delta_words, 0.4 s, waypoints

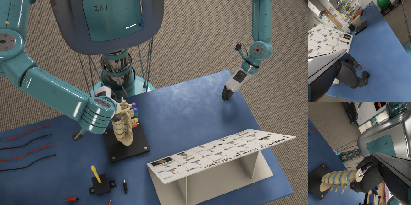R -106 871 458, 33 94 10, -31 0 95, 44, tips 16 18 124, 24 76 125, 7 77 125. L 315 1121 661, -3 100 -2, 66 4 75, 19, tips 15 -23 124, 16 -70 125, 6 -43 74. Base. Camera 1151, 1 87 48, 100 -1 0

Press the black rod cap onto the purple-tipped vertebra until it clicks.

R left 6 up 16 near 2 open 13t499493500i499507500m500506500 L down 12 tipnear 1 close 17t500487500i500511500m500500500 B500500500
